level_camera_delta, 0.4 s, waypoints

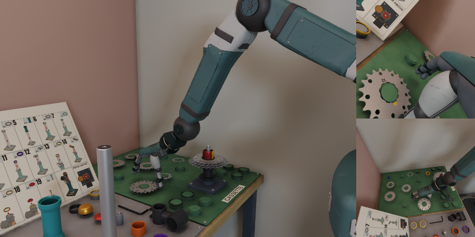R -100 377 879, -13 99 11, -76 -17 62, 96, tips 14 -10 124, 21 103 125, 4 103 125. Base. Camera 405, 0 20 98, 100 1 0

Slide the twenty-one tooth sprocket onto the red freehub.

R498499486500498500500t501500500i500500500m500500500 B500500500
